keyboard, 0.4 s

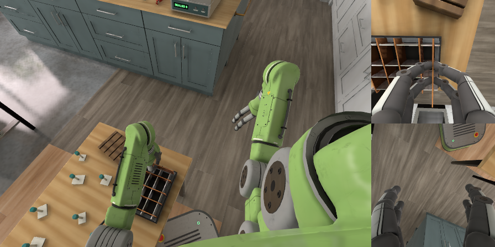R 276 619 397, 0 100 0, -99 0 -14, 126, tips 18 -74 147, 18 74 147, -18 74 147, -18 -74 147. L -143 746 269, 0 100 -1, 37 1 93, 0, tips 19 5 146, 18 -7 146, -18 -7 146, -18 6 146. Base. Camera 1591, 0 84 54, 100 0 0

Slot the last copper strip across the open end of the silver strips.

L> a1 f17
